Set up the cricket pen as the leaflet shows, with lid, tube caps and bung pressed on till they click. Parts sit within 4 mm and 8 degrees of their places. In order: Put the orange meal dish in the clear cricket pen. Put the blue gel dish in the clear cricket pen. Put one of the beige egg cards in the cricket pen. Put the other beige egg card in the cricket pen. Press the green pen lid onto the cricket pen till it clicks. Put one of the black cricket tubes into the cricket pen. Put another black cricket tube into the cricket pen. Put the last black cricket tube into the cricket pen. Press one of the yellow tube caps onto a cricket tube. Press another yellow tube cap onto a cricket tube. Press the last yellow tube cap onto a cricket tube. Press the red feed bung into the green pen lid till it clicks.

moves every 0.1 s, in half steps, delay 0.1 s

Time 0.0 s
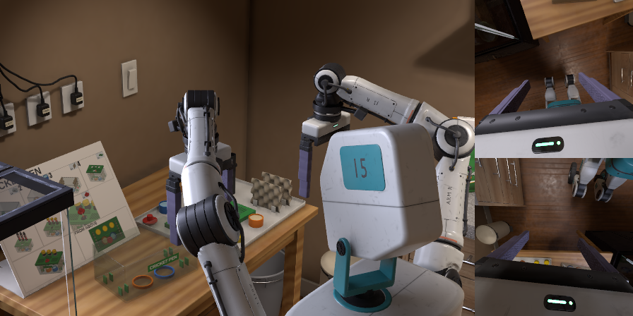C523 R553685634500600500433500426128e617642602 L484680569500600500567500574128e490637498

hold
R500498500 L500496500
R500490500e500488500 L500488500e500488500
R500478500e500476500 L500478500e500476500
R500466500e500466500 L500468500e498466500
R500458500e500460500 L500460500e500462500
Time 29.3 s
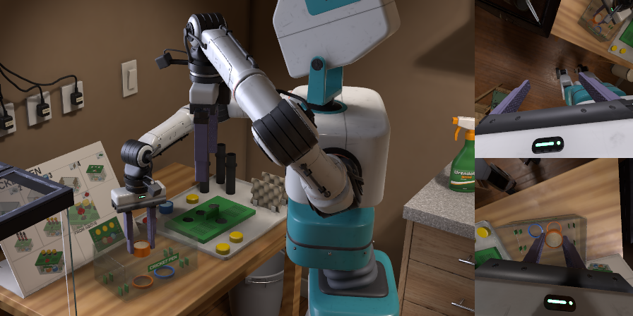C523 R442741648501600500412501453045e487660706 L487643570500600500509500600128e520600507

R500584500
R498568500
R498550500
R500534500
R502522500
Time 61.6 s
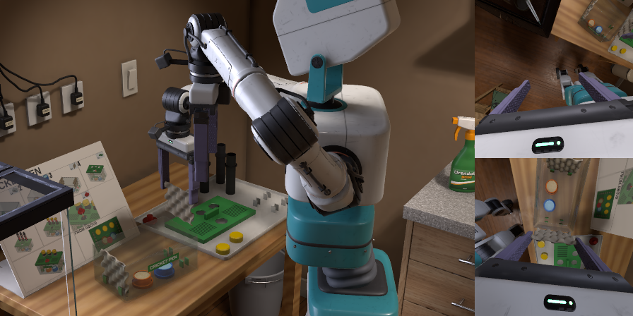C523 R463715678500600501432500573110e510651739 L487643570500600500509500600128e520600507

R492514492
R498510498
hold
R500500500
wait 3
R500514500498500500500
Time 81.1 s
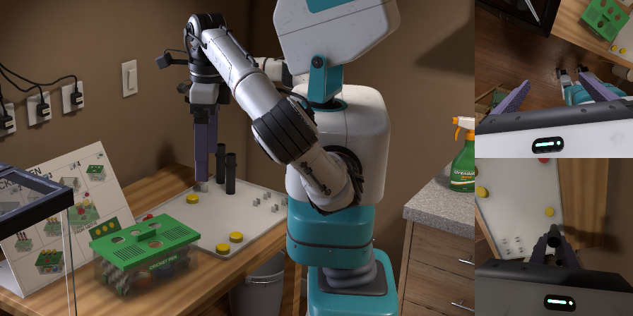C523 R472718777500600500439500579030e545650755 L487643570500600500509500600128e520600507

R461480398
R459484396
R461484398
R461482398
R461482398e453492486
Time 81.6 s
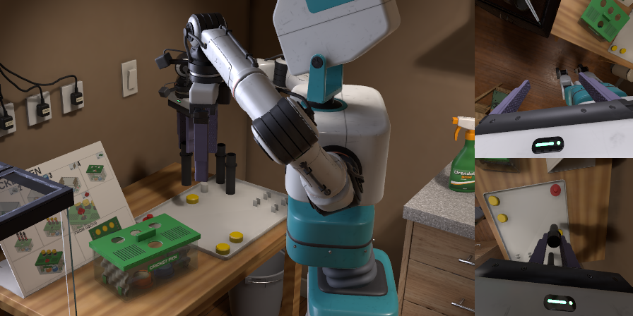C523 R462712749500600500439500579030e536650753 L487643570500600500509500600128e520600507

R459484396e449492484
R461484396e445494477
R461484398e443494471
R459482398
R461482398
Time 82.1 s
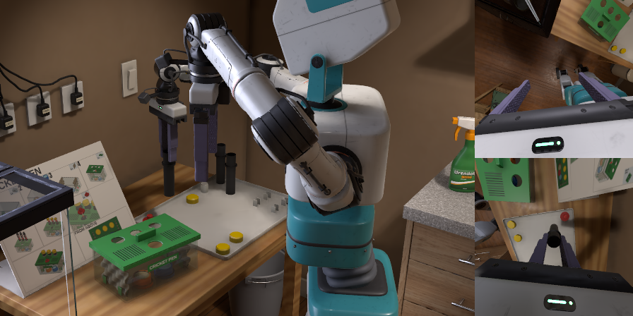C523 R452708724500600500439500579030e524648748 L487643570500600500509500600128e520600507

R461482398
R461482398
R461482398
R459482398
R459484398
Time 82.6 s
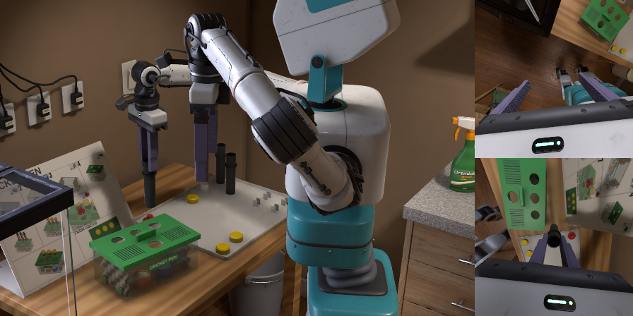C523 R441703696500600500439500579030e506647736 L487643570500600500509500600128e520600507

R461484398
R461484400
R461484400
R460486402
R468502418
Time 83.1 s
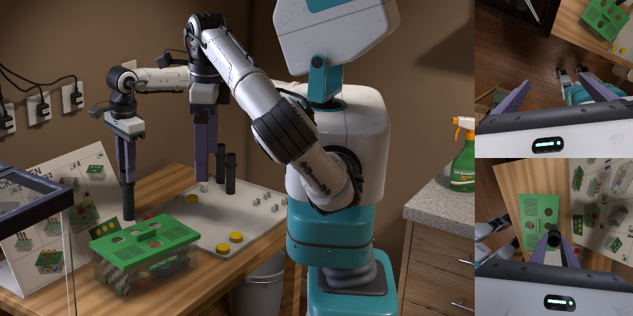C523 R429699665501600500439500579030e488643709 L487643570500600500509500600128e520600507

R477518441
R487526467
R495524488
R498516496
R500508500
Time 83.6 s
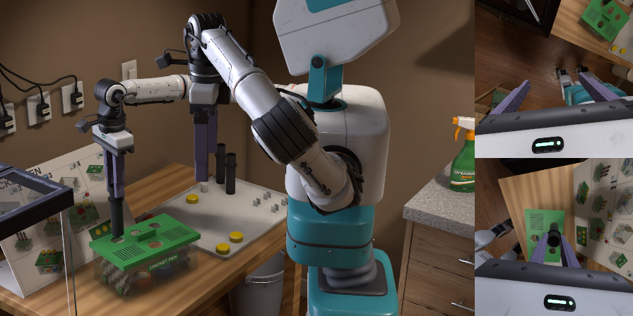C523 R426704657500600500439500579030e485645702 L487643570500600500509500600128e520600507

R500504500
hold
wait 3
R500502500
R500508500
R500512500
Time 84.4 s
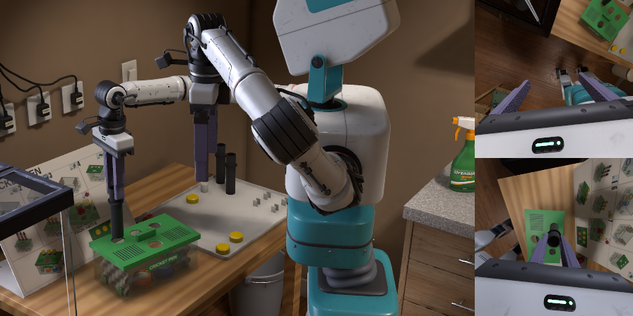C523 R425705656500600500439500579030e485646702 L487643570500600500509500600128e520600507

R500512502
R500510502
R500510500
R500510498
R500512500
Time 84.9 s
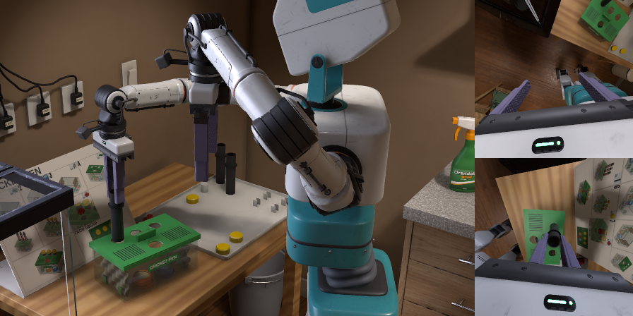C523 R425708657500600500439500579030e485647702 L487643570500600500509500600128e520600507

R500510500
hold
hold
hold
R500510500
